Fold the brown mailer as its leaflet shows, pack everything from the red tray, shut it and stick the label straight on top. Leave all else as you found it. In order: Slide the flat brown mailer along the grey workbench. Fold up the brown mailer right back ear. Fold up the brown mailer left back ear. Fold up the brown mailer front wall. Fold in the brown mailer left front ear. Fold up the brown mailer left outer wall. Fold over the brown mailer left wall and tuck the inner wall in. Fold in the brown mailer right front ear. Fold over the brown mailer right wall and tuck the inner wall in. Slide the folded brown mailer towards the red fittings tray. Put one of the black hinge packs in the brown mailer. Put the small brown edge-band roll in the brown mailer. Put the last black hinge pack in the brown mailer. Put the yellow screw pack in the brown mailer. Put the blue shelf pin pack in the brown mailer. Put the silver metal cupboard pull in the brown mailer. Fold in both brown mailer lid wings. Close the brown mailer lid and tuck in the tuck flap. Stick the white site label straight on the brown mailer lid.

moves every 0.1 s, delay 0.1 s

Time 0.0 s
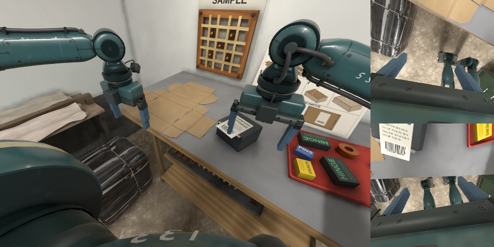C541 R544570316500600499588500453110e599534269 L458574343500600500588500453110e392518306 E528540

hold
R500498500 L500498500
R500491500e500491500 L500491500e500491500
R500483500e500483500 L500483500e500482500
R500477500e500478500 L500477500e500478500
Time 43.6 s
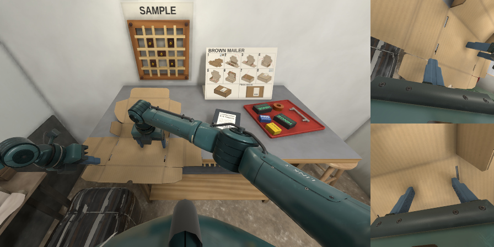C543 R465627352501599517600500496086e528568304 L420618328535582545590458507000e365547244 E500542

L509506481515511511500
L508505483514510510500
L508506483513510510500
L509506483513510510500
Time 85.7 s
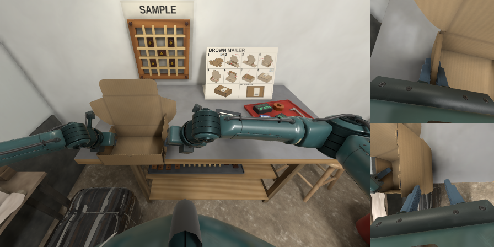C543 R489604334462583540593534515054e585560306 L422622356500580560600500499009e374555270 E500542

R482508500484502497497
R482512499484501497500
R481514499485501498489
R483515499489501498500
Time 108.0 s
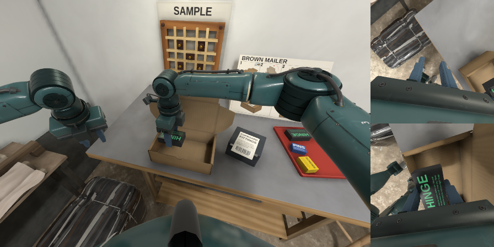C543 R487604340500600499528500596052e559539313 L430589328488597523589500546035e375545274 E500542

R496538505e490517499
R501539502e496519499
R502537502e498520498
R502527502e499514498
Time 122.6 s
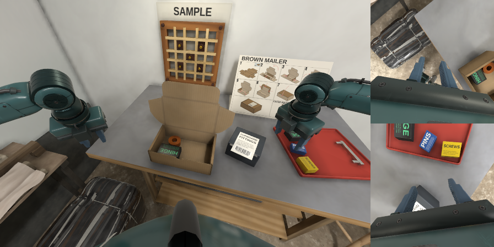C543 R593600337522597508535500406071e625536272 L430589328488597523589500546035e374545274 E500542

R544498540501514499500
R541499543501514500500
R538499543501514500500
R535499542500513499500
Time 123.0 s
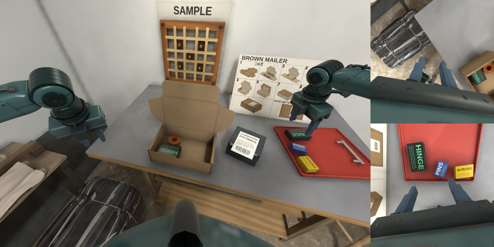C543 R613599354523597503513500401071e621536279 L430589328488597523589500546035e374545274 E500542

R526499532500509499500
R512500516501504499500
R502500505
hold
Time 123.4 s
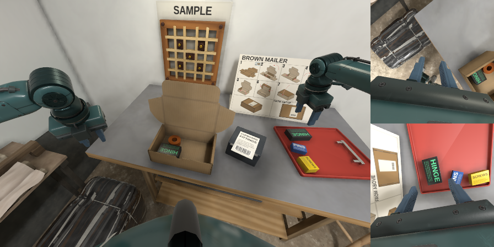C543 R622598364524597500502500400071e613537289 L430589328488597523589500546035e375545274 E500542

R498500501
R499500501500500500500
R500501500
R504514500
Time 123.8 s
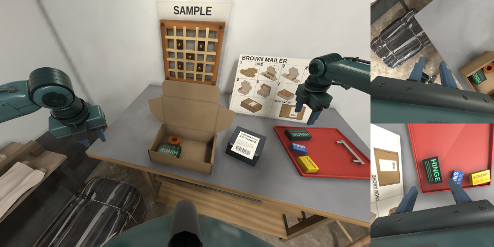C543 R622598365524597500502500400071e613537290 L430589328488597523589500546035e375545274 E500542

R509528500e499509501
R512535500e498512503
R512536500
R509533500
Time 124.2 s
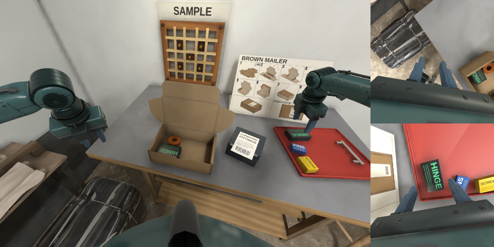C543 R626611364524597500502500400071e612541290 L430589328488597523589500546035e374545274 E500542

R506528500
R503524500
R501521500
R500513500
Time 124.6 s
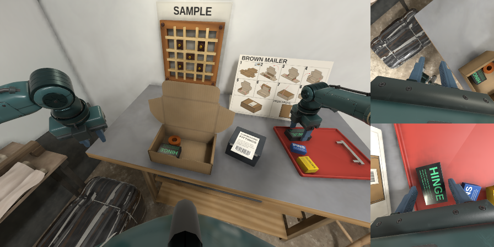C543 R628623364524597500502500400071e610548292 L430589328488597523589500546035e374545274 E500542

R500504500
hold
R500499500500500500460
R500500500500500500460
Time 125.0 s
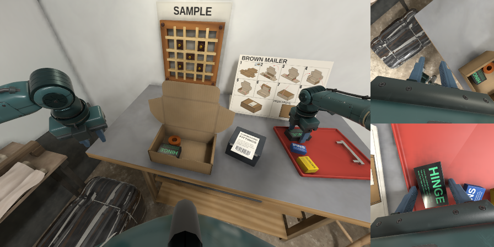C543 R628625364524597500502500400071e610550292 L430589328488597523589500546035e375545274 E500542

R500500500500500500460
R500500500500500500460
R500500500500500500460
R500500500500500500490
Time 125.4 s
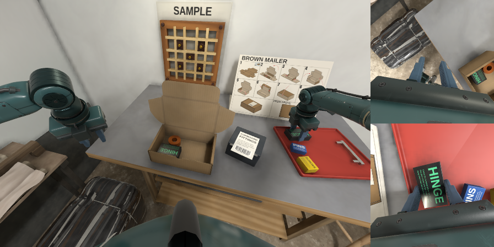C543 R628625364524597500502500400052e610549292 L430589328488597523589500546035e375545274 E500542

R500500500500500500490
R500500500500500500490
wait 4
R500482500
R500463499
R497454498500499500500e510475491
R491456495500497500500
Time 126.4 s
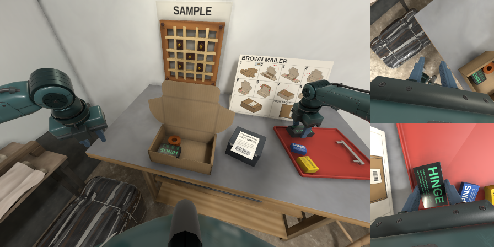C543 R628617364524597501502500400051e611546291 L430589328488597523589500546035e374545274 E500542

R477464486500493500500
R464474477500489500500
R455483472499486500500
R450489470499485500500
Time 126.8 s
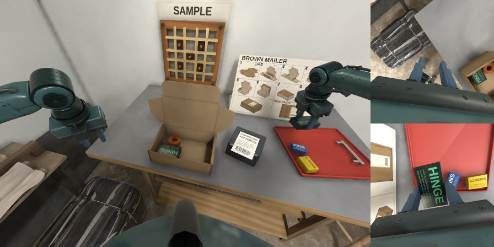C543 R619601359524597504513501401051e618537283 L430589328488597523589500546035e374545274 E500542

R448491469499484500500e509493486
R448491468499484501500e506494490
R448492468499484501500e504495493
R448492468499484500500e500495499
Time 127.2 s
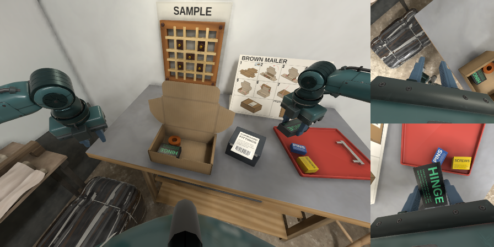C543 R597596345523597509536500407051e623535276 L430589328488597523589500546035e375545274 E500542

R448492468499485500500e497495504
R447492469500484500500e495496508
R446493471499484500500e490494515
R444494474499483501500e482491522
